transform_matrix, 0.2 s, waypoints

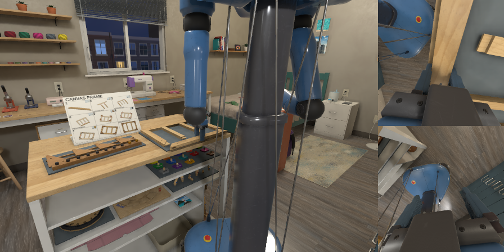R 235 -206 115, 0 0 -100, 0 -100 0, 94. L 318 159 21, 1 0 -100, 86 51 1, 40. Base. Camera -805 353 472, 94 -11 -31, -12 -99 -1
right matrix: 1.000 -0.003 -0.001 0.235 -0.003 -1.000 0.000 -0.206 -0.001 0.000 -1.000 0.115; gripper: 0.094
left matrix: -0.510 0.860 0.005 0.318 0.860 0.510 0.001 0.159 -0.001 0.005 -1.000 0.021; gripper: 0.040
base: 0.000 0.000 0.000

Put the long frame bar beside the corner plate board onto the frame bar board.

right matrix: 1.000 -0.005 -0.001 0.235 -0.005 -1.000 0.000 -0.205 -0.001 0.000 -1.000 0.115
left matrix: -0.510 0.860 0.005 0.320 0.860 0.510 0.002 0.161 -0.001 0.005 -1.000 0.019; gripper: 0.030
